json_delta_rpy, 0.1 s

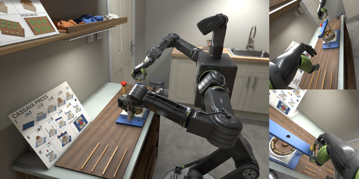R 463 -113 225, 0 0 -100, 100 0 0, 10, tips 17 29 107, 18 63 108, 6 44 67, -10 42 60, -21 40 54. L 391 333 238, 15 -21 -97, -56 79 -26, 35, tips 15 -22 124, 24 -72 125, 6 -72 125, -10 -40 66, -21 -39 60. Base. Camera 164 1076 699, 24 -88 -40, -96 -27 0

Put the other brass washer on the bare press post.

{"right": {"position": {"x": -0.3, "y": -0.6, "z": 0.0}, "rotation": {"roll": 0.1, "pitch": 0.1, "yaw": 0.0}, "grip": 0.07}}
